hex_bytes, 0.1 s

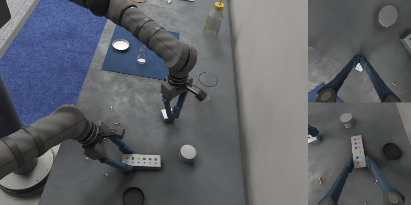R 9 800 399, 61 79 1, 1 0 -100, 39. L 161 787 573, 9 99 -10, -78 0 -62, 3. Camera 1671, 9 78 62, 99 -12 0

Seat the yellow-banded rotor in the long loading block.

8157FE7E2800800800FEF8038007E8800800800FF4
